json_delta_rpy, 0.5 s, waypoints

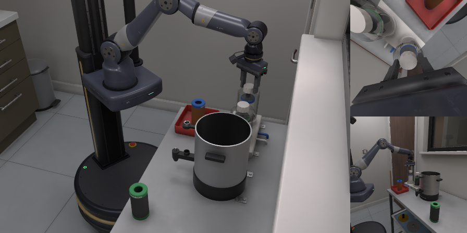R 588 277 196, 0 -1 -100, -100 -4 0, 52. Base. Camera 1400 -700 957, -65 49 -59, 61 79 -1

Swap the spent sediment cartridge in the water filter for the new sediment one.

{"arm": {"position": {"x": -0.1, "y": -0.6, "z": 0.4}, "rotation": {"roll": 0.0, "pitch": 0.1, "yaw": 18.1}, "grip": 0.30}, "base": {"forward": 0.2, "left": -0.2, "turn_left": 0.0}}
